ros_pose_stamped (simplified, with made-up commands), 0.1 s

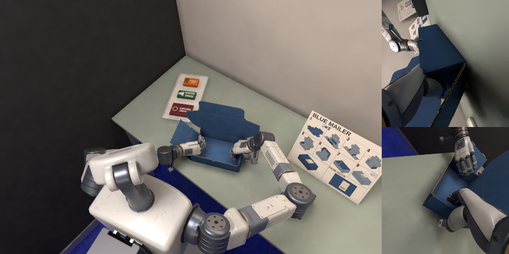R 540 -134 30, 1 -5 -100, -11 99 -5, 35, tips 15 22 124, 21 72 125, 3 72 125, -12 72 121, -27 73 109. L 543 96 49, 90 11 -42, -12 99 1, 0, tips 16 -42 123, 23 -54 125, 5 -53 126, -13 -52 121, -27 -50 109. Base. Camera -146 -382 1352, 47 35 -81, 45 -89 -12
right_pose: {position: {x: 0.5402, y: -0.1341, z: 0.0305}, orientation: {x: -0.054, y: 0.998, z: -0.025, w: 0.002}}
right_gripper: {position: 0.0346}
right_thumb: {thumb_x: 0.0153, thumb_y: 0.0224, thumb_z: 0.1245}
right_index: {index_x: 0.0212, index_y: 0.0720, index_z: 0.1255}
right_middle: {middle_x: 0.0034, middle_y: 0.0719, middle_z: 0.1252}
right_ring: {ring_x: -0.0123, ring_y: 0.0717, ring_z: 0.1214}
right_little: {little_x: -0.0270, little_y: 0.0735, little_z: 0.1091}
left_pose: {position: {x: 0.5433, y: 0.0958, z: 0.0495}, orientation: {x: -0.048, y: 0.842, z: 0.034, w: 0.537}}
left_gripper: {position: 0.0000}
left_thumb: {thumb_x: 0.0164, thumb_y: -0.0424, thumb_z: 0.1232}
left_index: {index_x: 0.0226, index_y: -0.0542, index_z: 0.1253}
left_middle: {middle_x: 0.0049, middle_y: -0.0532, middle_z: 0.1255}
left_ring: {ring_x: -0.0125, ring_y: -0.0524, ring_z: 0.1207}
left_little: {little_x: -0.0275, little_y: -0.0504, little_z: 0.1091}
base: {forward: 0.0000, left: 0.0000, turn_left: 0.000}

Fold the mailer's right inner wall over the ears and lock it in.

right_pose: {position: {x: 0.5427, y: -0.1343, z: 0.0282}, orientation: {x: -0.054, y: 0.998, z: -0.025, w: 0.001}}
right_gripper: {position: 0.0335}
right_thumb: {thumb_x: 0.0157, thumb_y: 0.0228, thumb_z: 0.1239}
right_index: {index_x: 0.0212, index_y: 0.0710, index_z: 0.1257}
right_middle: {middle_x: 0.0044, middle_y: 0.0699, middle_z: 0.1251}
right_little: {little_x: -0.0271, little_y: 0.0736, little_z: 0.1091}
left_pose: {position: {x: 0.5501, y: 0.0996, z: 0.0346}, orientation: {x: -0.051, y: 0.827, z: 0.032, w: 0.558}}
left_thumb: {thumb_x: 0.0208, thumb_y: -0.0786, thumb_z: 0.1015}
left_index: {index_x: 0.0188, index_y: -0.0323, index_z: 0.1141}
left_middle: {middle_x: 0.0050, middle_y: -0.0419, middle_z: 0.1194}
left_ring: {ring_x: -0.0120, ring_y: -0.0491, ring_z: 0.1192}
left_little: {little_x: -0.0274, little_y: -0.0513, little_z: 0.1091}
base: {forward: 0.0001, left: 0.0001, turn_left: 0.000}
